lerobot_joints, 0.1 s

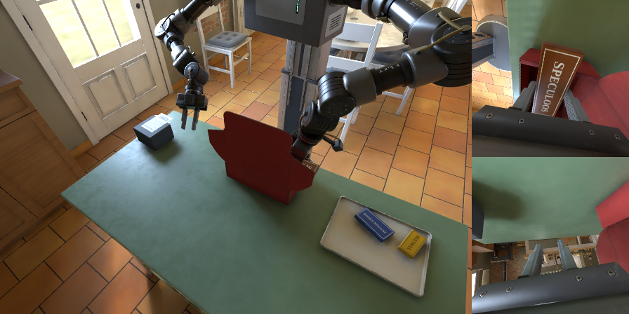R joints 51 35 -86 109 -10 -48 74, 564 -72 930, 67 43 -60, -55 83 -3, 30. L joints 81 57 -107 111 -56 -6 60, 441 322 913, 4 -25 -97, 98 18 -1, 54. Torso joints 839. Camera 945 596 1509, -47 -52 -71, -70 72 -6
{"right_j1.pos": 51.5, "right_j2.pos": 34.6, "right_j3.pos": -86.1, "right_j4.pos": 108.7, "right_j5.pos": -9.6, "right_j6.pos": -48.5, "right_j7.pos": 73.6, "right_grip.pos": 28, "left_j1.pos": 80.7, "left_j2.pos": 57.2, "left_j3.pos": -106.9, "left_j4.pos": 111.1, "left_j5.pos": -55.8, "left_j6.pos": -6.0, "left_j7.pos": 60.4, "left_grip.pos": 49, "t1.pos": 839.0}

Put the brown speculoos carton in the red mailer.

{"right_j1.pos": 51.2, "right_j2.pos": 34.6, "right_j3.pos": -86.2, "right_j4.pos": 108.4, "right_j5.pos": -9.0, "right_j6.pos": -48.2, "right_j7.pos": 73.1, "right_grip.pos": 28, "left_j1.pos": 80.0, "left_j2.pos": 49.2, "left_j3.pos": -106.3, "left_j4.pos": 111.0, "left_j5.pos": -55.8, "left_j6.pos": -8.9, "left_j7.pos": 67.7, "left_grip.pos": 45, "t1.pos": 841.7}
